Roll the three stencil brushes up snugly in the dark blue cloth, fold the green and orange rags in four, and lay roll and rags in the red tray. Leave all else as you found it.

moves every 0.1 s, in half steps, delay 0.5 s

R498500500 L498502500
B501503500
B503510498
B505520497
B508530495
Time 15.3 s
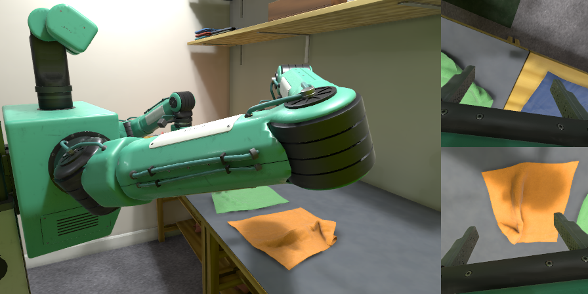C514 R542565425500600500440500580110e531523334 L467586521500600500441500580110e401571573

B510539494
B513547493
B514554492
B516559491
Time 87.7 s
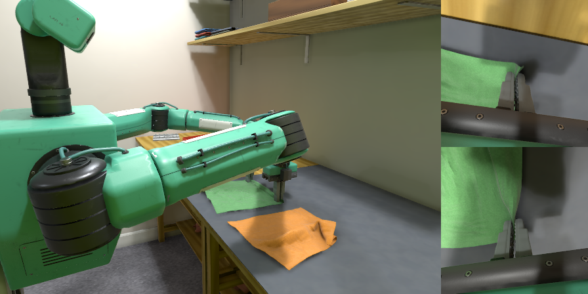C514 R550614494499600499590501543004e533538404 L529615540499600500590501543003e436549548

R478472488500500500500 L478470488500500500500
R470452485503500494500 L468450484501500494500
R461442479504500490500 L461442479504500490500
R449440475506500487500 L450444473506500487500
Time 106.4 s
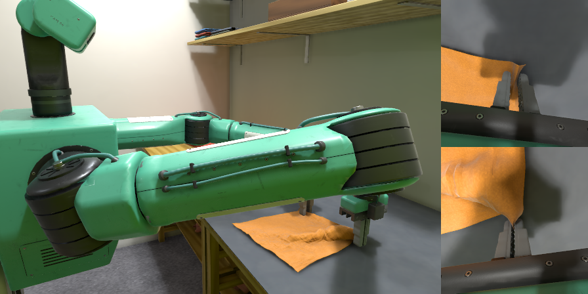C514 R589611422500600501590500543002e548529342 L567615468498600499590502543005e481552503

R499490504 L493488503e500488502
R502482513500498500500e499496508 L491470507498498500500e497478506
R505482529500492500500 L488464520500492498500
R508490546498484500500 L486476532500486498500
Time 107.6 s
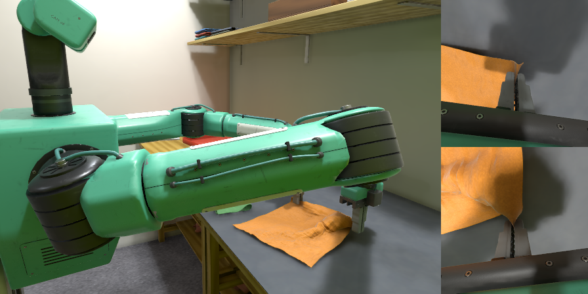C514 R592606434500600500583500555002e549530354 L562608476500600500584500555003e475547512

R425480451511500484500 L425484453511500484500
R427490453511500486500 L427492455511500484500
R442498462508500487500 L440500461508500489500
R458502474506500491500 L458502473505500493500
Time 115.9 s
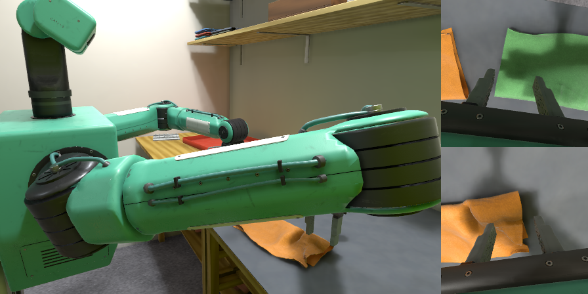C514 R560605414499600501565501424056e545529325 L512606477500600502462498593056e446548542

R498514502 L498514502
R496508501500500500488 L497510504500500500489
R495508505 L495510505
R493508505500500500490 L495510507500500500490
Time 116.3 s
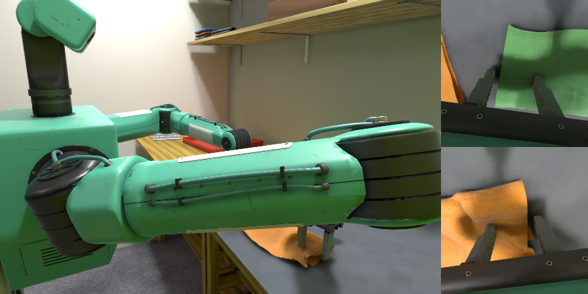C514 R557613413498600502565502424056e546531324 L513614477499600502464498593056e447551541

R491508507 L494510509
R493508507500500500493 L495510507498500500492
R490508509 L494510511
R493508507500500500492 L494510509500500500492
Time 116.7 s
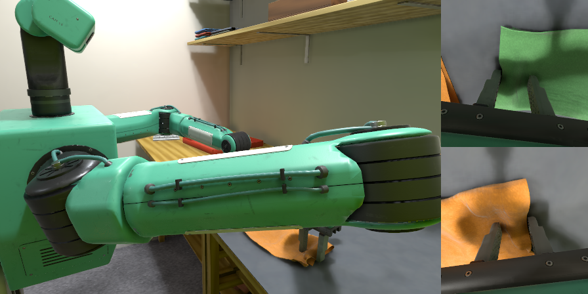C514 R556613414498600502565503424038e546532325 L513614477499600503464497593039e447552541

R490508509 L494510511
R490508509500500500493 L494510509500500502493
R488508512500500502494 L491510515502500502494
R488508512 L491510517502500500495
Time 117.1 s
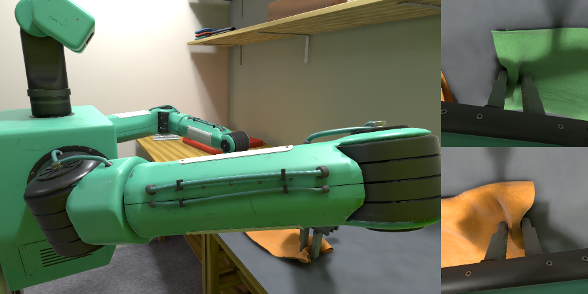C514 R555613415498600503564504424021e547532326 L512614479499600503464497593021e446552542

R488508510 L491510517502500500495
R490508509502500500500 L494510511502500502495
hold
hold
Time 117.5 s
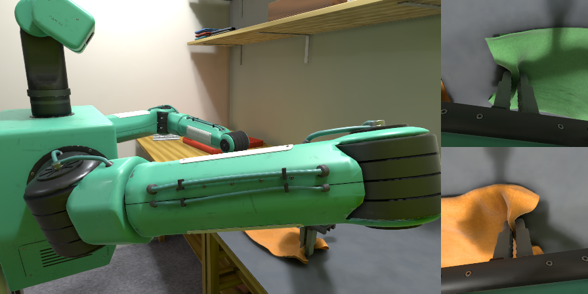C514 R554613417498600503564504423006e547532327 L511614481499600504464496593011e444552543

hold
hold
R490494510498498500500 L493494515498500500500
R485476516496500497500 L490478523496500499500
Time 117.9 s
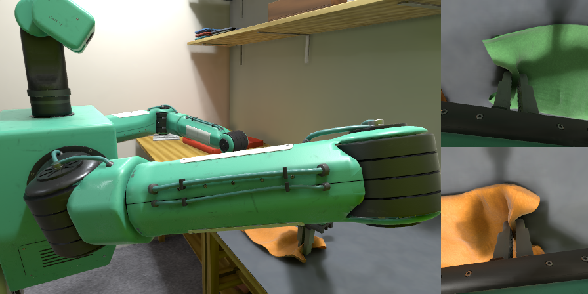C514 R553613418498600503564504423006e547532328 L511614482499600504465496593010e443552543

R480458521495500495500 L487460526492500497500
R478448523491500492500e498458538 L485448526489500496500
R473442530486500487500e496446560 L484442532483500493500
R467442537480500484500e493444578 L483444542477500490500
R462458546479500482500e490450594 L476458555473500489500
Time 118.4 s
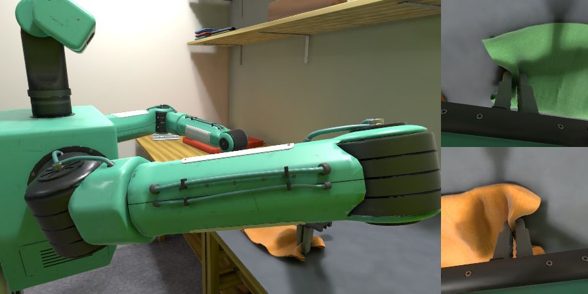C514 R551611420499600502564502424005e547530330 L510612485499600503465497593008e441551545

R459476550481500482500 L476476559475500492500
R465490541484500487500 L479492549481500493500
R473498528487500492500 L486500534487500494500
R485502514 L493502517492500497500
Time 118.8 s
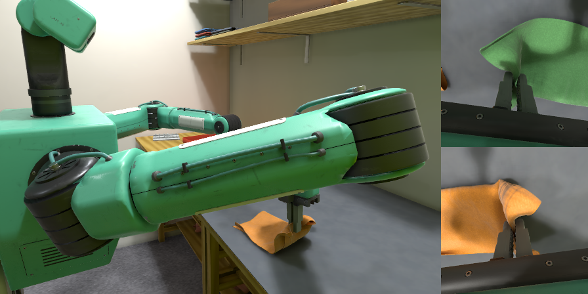C514 R546599426507599492564489424005e546520341 L507600492504599490465510593008e428548551

hold
hold
hold
hold
